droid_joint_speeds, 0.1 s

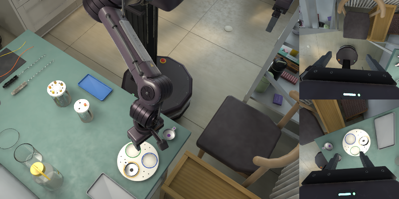R joints -18 122 -12 76 -64 37 101, 389 -635 1004, 0 0 -100, -24 -97 0, 66. L joints 131 -3 -119 64 -84 49 149, 532 -7 1147, 0 0 -100, 0 -100 0, 110. Torso joints 721. Camera 603 -897 1853, -30 41 -86, 81 59 -1

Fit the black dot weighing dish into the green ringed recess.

[-0.85, -0.17, 0.22, -0.79, 0.31, 0.24, -0.01, 0.40, -0.01, 0.01, 0.00, 0.01, 0.01, -0.01, 0.01, 0.00, 0.000]
